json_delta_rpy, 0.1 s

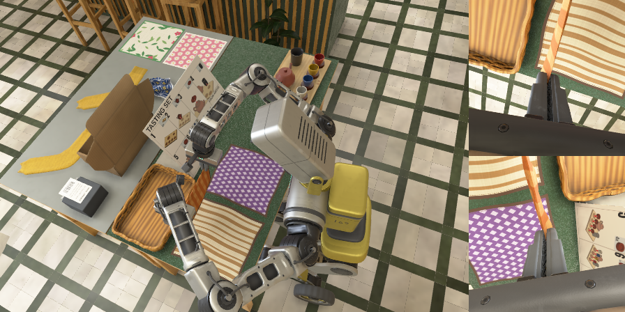R 410 9 207, 15 -2 -99, 98 -12 15, 2. L 435 213 207, 15 -1 -99, -98 12 -15, 3. Base. Camera 75 499 1186, 21 -48 -85, -96 -26 -10

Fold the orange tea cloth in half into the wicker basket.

{"right": {"position": {"x": 9.7, "y": 3.4, "z": 0.2}, "rotation": {"roll": -0.1, "pitch": -1.2, "yaw": -0.4}, "grip": 0.00}, "left": {"position": {"x": 11.2, "y": 3.5, "z": 0.7}, "rotation": {"roll": -0.3, "pitch": -2.0, "yaw": -0.4}}}
